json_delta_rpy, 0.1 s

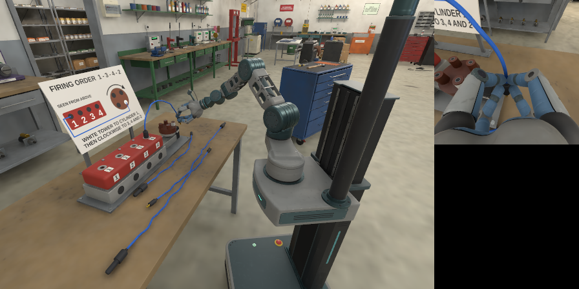R 492 -557 126, 86 -19 -48, -49 -61 -63, 13, tips 0 -13 154, 13 0 155, 0 19 157, -19 0 157. Base. Camera 393 672 617, -9 -87 -49, -99 10 0

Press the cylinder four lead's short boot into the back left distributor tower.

{"arm": {"position": {"x": 2.7, "y": 2.9, "z": 11.3}, "rotation": {"roll": 0.2, "pitch": -2.5, "yaw": -5.4}, "grip": 0.00}}
